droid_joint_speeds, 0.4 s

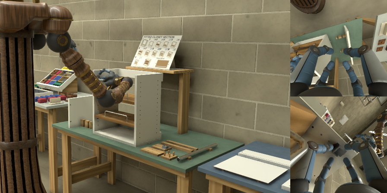R joints -2 37 -46 76 111 -61 -77, 587 356 436, -30 95 2, 0 -2 100, 55, tips 0 -38 178, 39 0 179, 0 37 179, -36 0 179. L joints 106 86 -69 131 95 -98 -20, 423 553 559, 20 0 -98, -69 71 -14, 50, tips 0 35 178, 35 0 179, 0 -35 178, -35 0 178. Torso joints 463. Base. Camera -458 -1981 726, 52 84 -16, 85 -52 2

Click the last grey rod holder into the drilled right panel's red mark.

[0.20, -0.06, -0.05, 0.23, -0.17, -0.06, 0.19, 0.72, 0.000, 0.000, 0.000, 0.000, 0.000, 0.000, 0.000, 0.000, 0.000, 0.000, 0.000, 0.000, 0.00, 0.00, 0.00, 0.00, 0.00, 0.00, 0.00, 0.74, 0.000, 0.000, 0.000, 0.000, 0.000, 0.000, 0.000, 0.000, 0.000, 0.000, 0.000, 0.000, 0.000, 0.000, 0.000, 0.000]
